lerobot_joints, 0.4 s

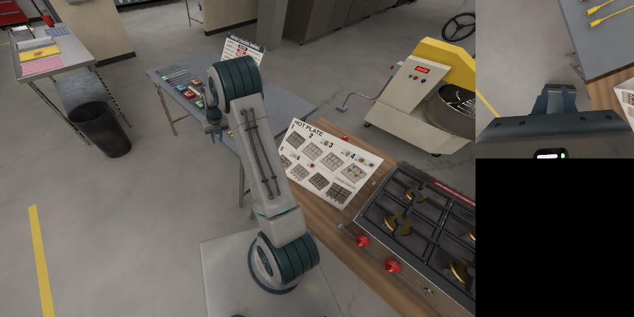R joints -11 42 -4 91 4 47 -3, 620 82 217, 0 1 -100, 13 -99 -1, 26. Torso joints 603. Base. Head -14 52. Camera -3 132 848, 60 -15 -78, -24 -97 0
{"j1.pos": -11.0, "j2.pos": 42.0, "j3.pos": -4.2, "j4.pos": 90.8, "j5.pos": 4.4, "j6.pos": 47.1, "j7.pos": -2.6, "grip.pos": 23, "t1.pos": 603.1, "forward.pos": 0.0, "left.pos": 0.0, "turn_left.pos": 0.0, "pan.pos": -14.0, "tilt.pos": 51.7}

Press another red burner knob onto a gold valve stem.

{"j1.pos": -11.0, "j2.pos": 41.9, "j3.pos": -4.2, "j4.pos": 91.0, "j5.pos": 4.4, "j6.pos": 47.0, "j7.pos": -2.6, "grip.pos": 23, "t1.pos": 603.1, "forward.pos": 60.5, "left.pos": -7.6, "turn_left.pos": -14.7, "pan.pos": -14.1, "tilt.pos": 51.7}
